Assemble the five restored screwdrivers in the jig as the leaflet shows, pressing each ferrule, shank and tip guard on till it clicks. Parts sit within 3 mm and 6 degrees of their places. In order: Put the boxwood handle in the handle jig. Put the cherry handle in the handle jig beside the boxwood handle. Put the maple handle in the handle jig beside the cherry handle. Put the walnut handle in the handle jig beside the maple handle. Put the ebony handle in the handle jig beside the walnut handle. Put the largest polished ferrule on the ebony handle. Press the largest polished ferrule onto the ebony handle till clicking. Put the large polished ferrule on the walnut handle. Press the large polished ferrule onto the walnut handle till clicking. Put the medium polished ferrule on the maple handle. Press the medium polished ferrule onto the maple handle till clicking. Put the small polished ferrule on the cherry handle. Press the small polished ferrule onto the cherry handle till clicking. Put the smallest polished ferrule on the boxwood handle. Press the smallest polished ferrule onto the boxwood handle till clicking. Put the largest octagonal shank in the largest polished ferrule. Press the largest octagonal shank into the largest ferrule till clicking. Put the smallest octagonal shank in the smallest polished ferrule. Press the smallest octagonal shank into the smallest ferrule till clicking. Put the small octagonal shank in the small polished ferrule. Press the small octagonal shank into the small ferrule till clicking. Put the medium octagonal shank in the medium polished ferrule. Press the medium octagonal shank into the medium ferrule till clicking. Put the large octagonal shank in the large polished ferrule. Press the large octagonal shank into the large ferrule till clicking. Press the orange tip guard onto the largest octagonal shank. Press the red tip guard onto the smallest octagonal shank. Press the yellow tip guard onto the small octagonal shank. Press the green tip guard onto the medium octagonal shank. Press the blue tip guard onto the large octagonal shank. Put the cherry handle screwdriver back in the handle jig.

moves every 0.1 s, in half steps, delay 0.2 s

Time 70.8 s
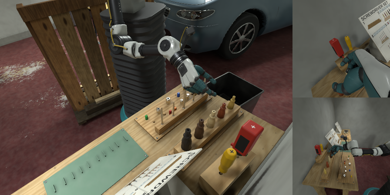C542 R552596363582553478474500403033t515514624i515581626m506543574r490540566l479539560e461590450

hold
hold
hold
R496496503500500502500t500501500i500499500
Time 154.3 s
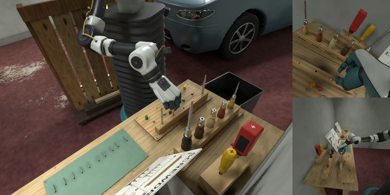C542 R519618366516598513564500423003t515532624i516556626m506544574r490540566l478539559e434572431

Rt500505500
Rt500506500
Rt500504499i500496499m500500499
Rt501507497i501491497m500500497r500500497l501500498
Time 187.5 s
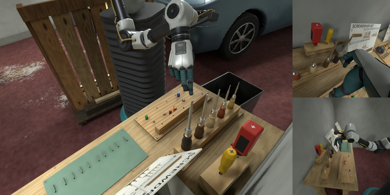C542 R532589364521598495478500403091t515491624i521603625m506591626r490540566l478539560e475581438

hold
hold
hold
hold
hold
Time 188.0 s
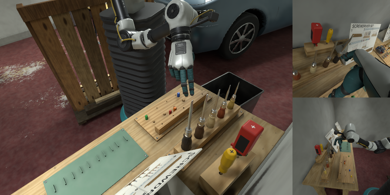C542 R532589364521598495478500403096t515488623i524604625m506606625r490540566l478539560e475581438

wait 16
R498504512493506505500t500504501i500498501m500497500
R493514521487514508500t500516501i500488500m500488500
R490530530491524509500i500488500m500488500
R488542532499530510500t500512500i500490499m500488500
R488552534503532510500t500512500i500488500m500488500
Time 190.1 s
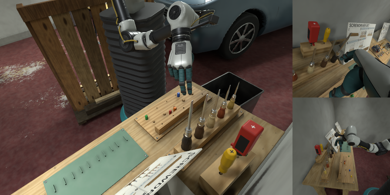C542 R531591366517598489471494404082t515499625i524595626m506598625r490540566l478539560e477583442

R488556532503532510500t500514500i500487500m500488500
R486558530505532509500t500513500i500487500m500488500
R486558530505532507500t500510500i500488500m500488500
R486560532505532507500t500507500i500495500m501488500
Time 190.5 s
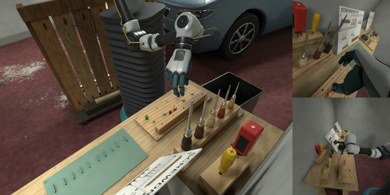C542 R528603372507599488450493414051t515515625i524580625m506583625r490540566l478539560e482587450

R486564532505532507500t500502500i500495500m501495500
R486570532507532507500t500499500i500499500m500499500
R488572530507532507500t501506498i499495499m500497499r500500499l501500499
R489560526505526505500t500502500i500499500m500498500r499500500l501500500
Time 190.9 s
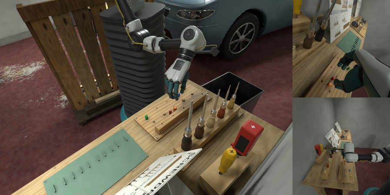C542 R525617378499600491431493428034t515522625i524571625m507571625r490540566l478539560e485588455

R492544519504518503500t501507499i500497500m500497499r500500499l500500499
R496524513t500498501i500501501m500501501r500500501l500500501
Rt500498500m500500501
R498498502500500500500i500501500
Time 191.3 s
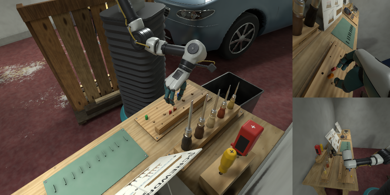C542 R523629383495600496420493440026t515527624i524568625m506569625r490540566l479539559e488588457

Rt500499500
Rr500500499
hold
R498498502t500504500i500495500m500494499
R500512500
R500528498t500504500i500495500m500494500
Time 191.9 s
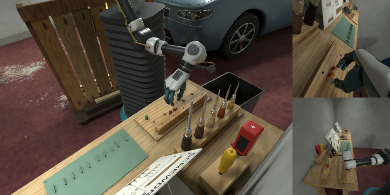C542 R523630383495600496420493440030t515524624i524569625m507569626r490540566l479539560e488588457

R500538498t500504500i500495500m500495500
R500538498i500495500m500495500
R500528498t500503500i500495500m500495500
R500516500t500504500i500495500m500495500
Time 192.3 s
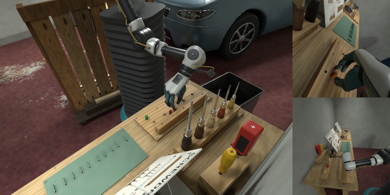C542 R523635382495600496420493440018t515529624i524563625m507562625r490540566l479539560e489587457

Rt500504500i500495500m500495500
R500498502t500499500i500494500m500495500
Rt500503499i499498499m500499499l500500499
Rt501509497i499497498m499498498r500501498l500500498
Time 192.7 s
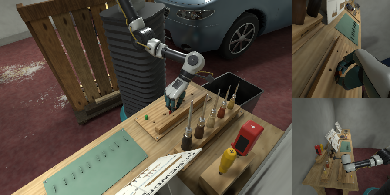C542 R523640382495600496420493440009t515532624i524557626m507556626r490540566l479539560e489587457

Rt501514496i499497498m499497498r500500497l501500497
R500494502t501512497r500500497
R500474502i499494498m500495498r500500497l501501497
R500448500i499493498r500500497
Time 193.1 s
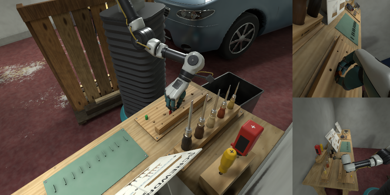C542 R523640382495600496420493440007t516534624i524557626m506555625r490540564l479539558e489587457

R497424494500498500500t500509497r500500497l500500498
R498408486500496500500r500500497l500500498
R498400472500490500500
R498400456500484500500r500501498l500501498
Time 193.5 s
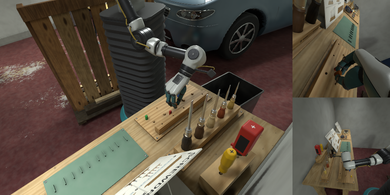C542 R523631381495600496421494439006t516534624i524556626m506555625r490540560l479540555e489587456

R501402443500480500500
R504406437500478500500
R506406435500478502500r499501498l500501498
R507408434500478500500
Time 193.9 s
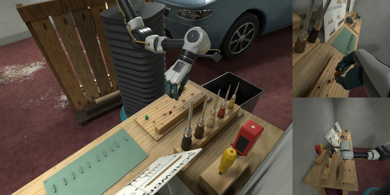C542 R523611372496600496427494432006t516534624i524556626m506555625r490541558l479541552e489583448

R507408432498476500500
R505412431498476500500m500496498r500502499
R505412431498478500500
R505412429500478498500t499508498i498495498r500501500
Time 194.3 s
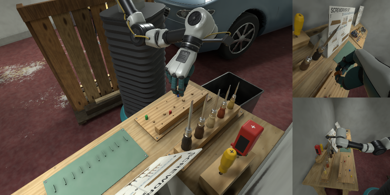C542 R524592357496600495440494420005t516534624i524556626m506554625r490542556l478542551e492573437

R506418425500476498500t499509497
R504424423498476500500
R503444431498478500500
R503468445498484498500i499494498
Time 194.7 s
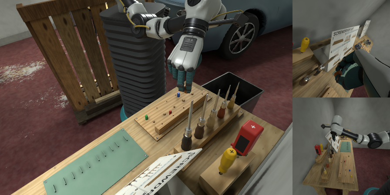C542 R526575341497600495454494411006t515534624i524556625m506554625r490543556l478542551e495559427

R502486469498490498500
hold
R501496504
hold
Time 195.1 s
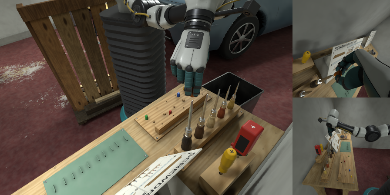C542 R526568329498600494465494406006t515534624i524556625m506555625r490543556l478542551e498547422

hold
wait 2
R499498504
hold
hold
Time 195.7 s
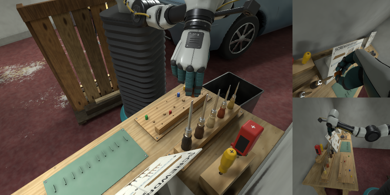C542 R526568329498600494466493406006t515534624i524555625m506555625r490543556l478542551e498547422

hold
R501506504
R501514504
R498514502
R498508502
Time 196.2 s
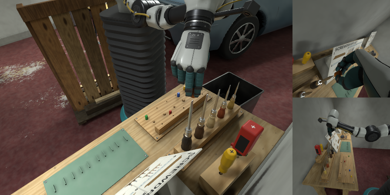C542 R526568329498600494465493406006t515534624i524555625m506555625r490543556l478542551e498548422

R499504504
R499502504
R499502504
R499504504
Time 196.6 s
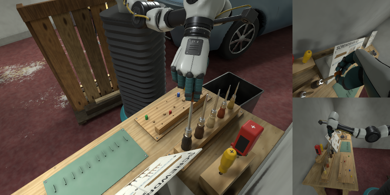C542 R527572329498600494466493406006t515534624i524555625m506555625r490543556l478542551e497549422

R499502504t501509497
hold
hold
hold
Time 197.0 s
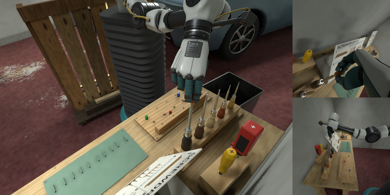C542 R526573329498600494466493406006t515534624i524555625m506555625r490543556l478542551e497550423

Rt500507499m500497499
Rt500506499i498495498m500498499
hold
Ri499496498l500500501
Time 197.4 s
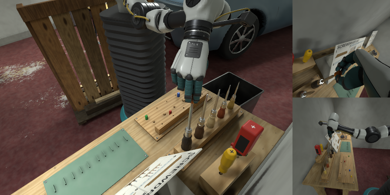C542 R526573329498600494466493406006t515534624i524555625m506555625r490543556l478542551e497550423

hold
hold
R499506504t501511497i498494498m500496498r500500501
R499516504t501515495i498492497m499494497
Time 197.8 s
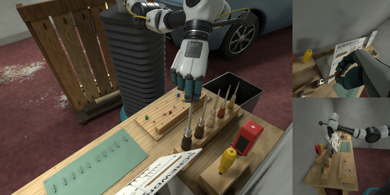C542 R526573329498600494466493406006t515534624i524556625m506555625r490543556l478542551e497550423

R499520504i498491497
R499516504r500500499
R499514504m500494497
R499520504t501516494i498490496m500493497
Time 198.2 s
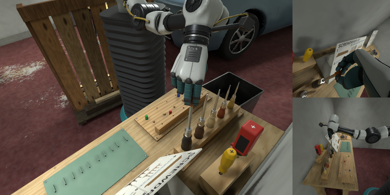C542 R526576329498600494465493406005t516535624i524556625m506554625r490543557l478542551e497551423

R499524504t501519493i497489495m500492496
R499526504t502521492i497488495m500491496l500500499
hold
R501524504i498489496m500490496
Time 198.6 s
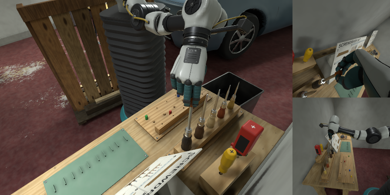C542 R526577329498600492465492406004t515535624i524555625m506554624r490543556l478542551e496552423

hold
R501524504
hold
R501516504t501518493i497490496m499491496
R501500506t501516494i497491497m499492497
R501488504t500515495i498492497m499493497
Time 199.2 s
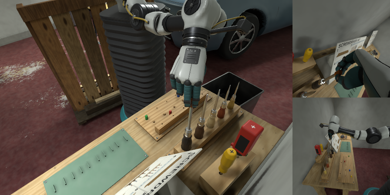C542 R526577329498600492465492406004t516536624i524556625m507554624r490543556l478542551e496552423

R501480504t500514495
R501478506t500511496i498493497m499494497
hold
R499486506t500510497i498494498m500495498
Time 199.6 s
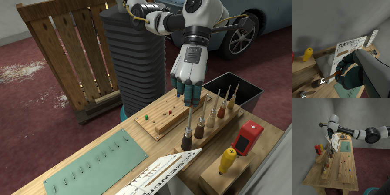C542 R526576329498600494466494406005t516535624i524556625m506555625r490543556l478542551e497551423

Rt500508497i499495498m500496498
Rt500509497i499494498
Rt500510497
R499496504t500513496i499493497m500495497
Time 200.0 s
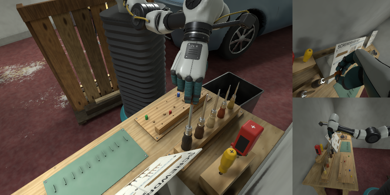C542 R526574329498600494466493406006t516534624i524556625m506554625r490543556l478542551e497550423

R499502504
R499506504i498493498
R499508504t500512496
R499504504
hold
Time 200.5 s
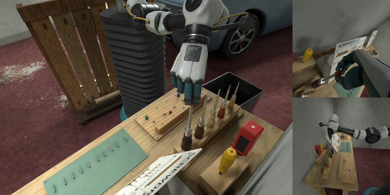C542 R526576329498600494465493406005t516535624i524556625m507555624r490543556l478542551e497551423

hold
R499496504t500506499i499496499m500497499
R499492504t500499500i500499500m500499500
R499474504t500498500i500502500m500502500
R497458506500502500500t500496500i500504500m500504500
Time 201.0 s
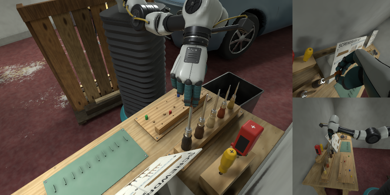C542 R526577329498600494466493406006t516535624i524557626m507555624r490543556l478542551e496551423

R483458524500506500500t500492500i500512500m500512500r500499502l500499501
R466478547500510500500t499493500i500510499m500512500r500497503l501498505
R460514566500514500500t499497500i500506499m500507500r500498506l501499504
R464544575500516500500r500499504l501498504
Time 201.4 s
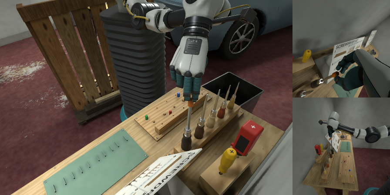C542 R525571331498600494464493407017t516530624i524562626m507560625r490543556l478541551e496551423

R475570574502516500500l501499504
R489586570502516502500i500499500r500500502l501499504
R497592567502516502500r500500502
R498590565500514502500r500500502
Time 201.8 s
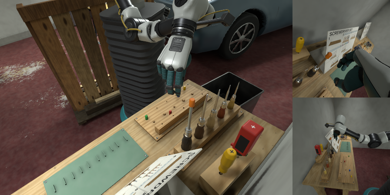C542 R518579344498600493454493411026t515526624i524568625m507567625r490540562l479539557e486566428

R496588565500514500500r500500502
R494588565500514500500r500500502
R493588566502514500500r500500502
R494588565502514500500
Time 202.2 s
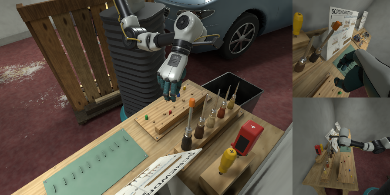C542 R518598358496600494445493417026t515526624i524567625m507567625r490540564l479539559e482579438

R496586565500514500500
R496584563500512500500
R495572553500510500500
R497552539500508500500
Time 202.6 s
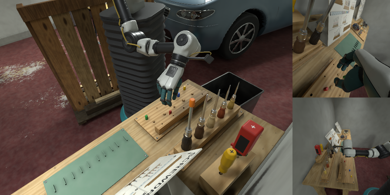C542 R517617371496600495437493423026t515526624i524567625m507567625r490540566l479539559e479587449

R499526522
hold
hold
hold
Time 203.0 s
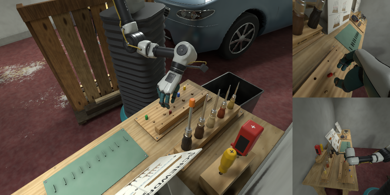C542 R516630379496600495432493427026t515526624i524567625m507567625r490540566l479539559e478591457

hold
hold
R500496500
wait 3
R502514498t500504500i500496500m500496500
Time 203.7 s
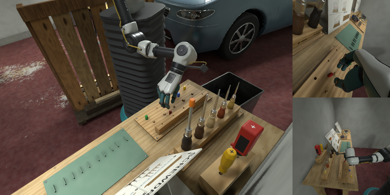C542 R516630379496600495432494427026t515526624i524567625m507567625r490540566l479539559e478591456

R503530496
R503540496t500504500i500496500m500496500
R503538496t500503500i500496500m500496500
R501528496t499503500i500496500m500496500
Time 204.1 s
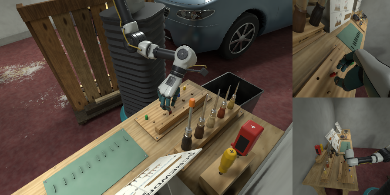C542 R517634378496600495432494427019t515530624i524564625m507564625r490540566l479539559e479591456

R502516498t499503500i500496500m500496500
R500506502t500504500i500496500m500496500
Rt500504500i500496500m500496500
Rt500504500i500495500m500496500
